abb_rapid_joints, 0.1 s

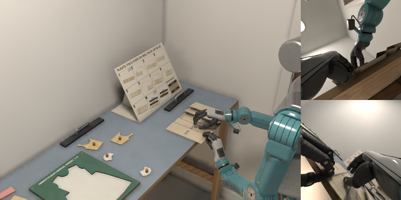R joints 11 9 -25 106 11 -22 -1, 542 -45 29, 62 32 -71, 63 33 70, 22, tips 15 29 124, 21 65 125, 4 66 125. L joints 12 3 -41 66 20 58 -17, 477 -13 -3, 91 -40 -10, -9 4 -100, 1, tips 15 -46 121, 19 -62 126, 4 -62 125. Torso joints 257. Base. Camera -129 1274 1056, 50 -69 -52, -81 -59 0
T_ROB_R: MoveAbsJ [11.1,9.5,-24.7,106.5,10.7,-22.0,-1.4], vmax, fine, tool0;
T_ROB_R: g_MoveTo 21.8;
T_ROB_R: Set_thumb [15.1,28.8,123.8];
T_ROB_R: Set_index [21.5,65.5,125.0];
T_ROB_R: Set_middle [3.7,65.6,125.2];
T_ROB_L: MoveAbsJ [11.5,2.8,-41.4,65.9,19.6,58.0,-17.1], vmax, fine, tool0;
T_ROB_L: g_MoveTo 0.6;
T_ROB_L: Set_thumb [15.1,-46.4,121.0];
T_ROB_L: Set_index [19.5,-61.9,125.7];
T_ROB_L: Set_middle [3.8,-62.1,124.6];
Set_torso [257.2];
Set_base [0.0,0.0,0.0];

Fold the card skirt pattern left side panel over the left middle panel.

T_ROB_R: MoveAbsJ [11.0,9.4,-24.9,105.3,10.7,-21.5,-1.5], vmax, fine, tool0;
T_ROB_R: g_MoveTo 42.0;
T_ROB_R: Set_thumb [14.7,8.8,125.8];
T_ROB_L: MoveAbsJ [10.9,3.4,-41.1,68.3,19.8,56.0,-17.6], vmax, fine, tool0;
T_ROB_L: g_MoveTo 2.4;
T_ROB_L: Set_thumb [15.4,-46.1,120.7];
T_ROB_L: Set_index [18.4,-63.3,125.7];
T_ROB_L: Set_middle [3.9,-63.6,124.6];
Set_base [0.2,0.0,0.0];
